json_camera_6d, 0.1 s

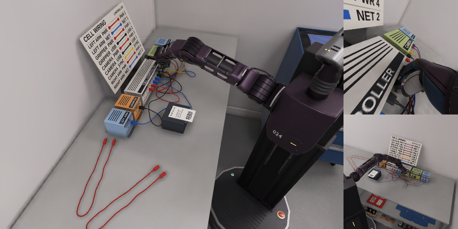R -61 -263 1302, -12 65 75, 28 -70 66, 14, tips 11 26 105, 22 52 107, 6 52 106, -8 36 47, -19 35 43. Base. Camera 831, 0 -68 -73
{"arm": {"position": [-0.061, -0.263, 1.302], "rotation": [-0.953, -0.288, 0.092, 0.275, -0.702, 0.657], "gripper": 0.014, "thumb": [0.011, 0.026, 0.105], "index": [0.022, 0.052, 0.107], "middle": [0.006, 0.052, 0.106], "ring": [-0.008, 0.036, 0.047], "little": [-0.019, 0.035, 0.043]}, "base": [0.000, 0.000, 0.000]}

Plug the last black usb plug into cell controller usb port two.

{"arm": {"position": [-0.062, -0.269, 1.292], "rotation": [-0.954, -0.289, 0.087, 0.272, -0.702, 0.658], "gripper": 0.021, "thumb": [0.011, 0.021, 0.105], "index": [0.022, 0.057, 0.107], "middle": [0.006, 0.057, 0.106], "ring": [-0.008, 0.036, 0.047], "little": [-0.018, 0.035, 0.043]}, "base": [0.000, 0.000, 0.000]}
